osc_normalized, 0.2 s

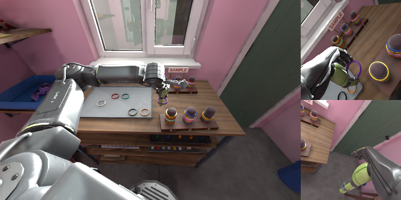R 451 -385 354, 0 0 -100, 100 0 0, 96, tips 15 -12 123, 21 106 124, 4 106 125, -13 107 122, -28 104 102. L 488 124 145, -2 0 -100, -100 0 2, 53, tips 15 -13 125, 21 -81 125, 4 -81 125, -12 -75 122, -28 -77 109. Base. Head 23 43. Camera 98 31 511, 67 28 -68, 39 -92 0

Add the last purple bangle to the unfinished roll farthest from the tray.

[0.000, 0.000, 0.000, 0.000, 0.000, 0.000, -1.00, 0.000, 0.000, 0.000, 0.000, 0.000, 0.000, 0.000, 0.000, 0.000, 0.000, 0.000, 0.000, 0.000, 0.000, 0.000, 0.056, -0.293, 0.020, -0.003, -0.013, -0.033, 0.21, 0.000, 0.000, 0.000, 0.000, 0.000, 0.000, 0.000, 0.000, 0.000, 0.000, 0.000, 0.000, 0.000, 0.000, 0.000, 0.000, 0.000, 0.000, 0.000, 0.000]
